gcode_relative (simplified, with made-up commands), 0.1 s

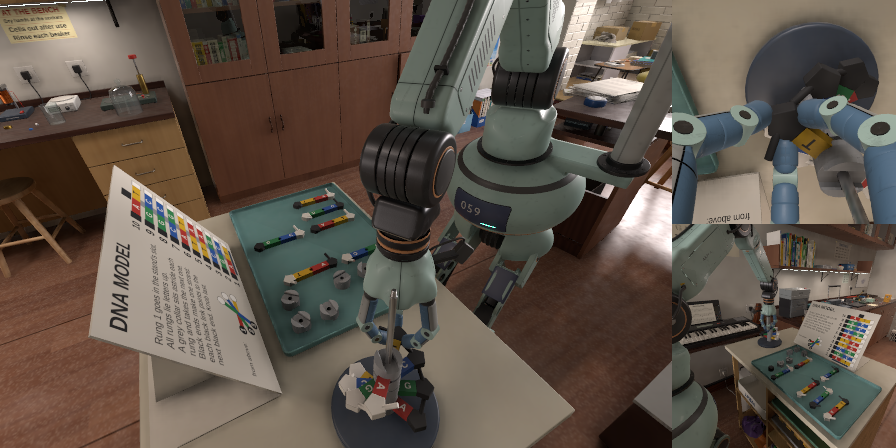R 523 126 122, 4 5 -100, 79 61 6, 19, tips 0 -17 146, 16 9 147, -14 9 146. Base. Camera 754 290 520, -51 -62 -60, -75 66 -5

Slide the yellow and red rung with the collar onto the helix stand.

G91 G1 X0.0 Y0.0 Z-0.8 A0.0 B0.0 C0.0 S3.6
